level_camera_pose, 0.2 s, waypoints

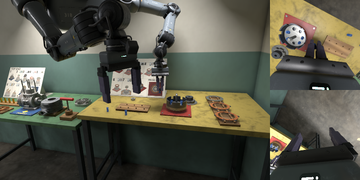R -42 156 480, 4 100 -1, -79 3 -62, 94. L 133 292 958, -1 98 -21, -100 0 5, 12. Base. Camera 431, -1 29 96, 100 4 0
R489539370504600499421503438094 L533573490499598479400500505012 B500500500

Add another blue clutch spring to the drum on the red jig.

L546571493497598479401500515000
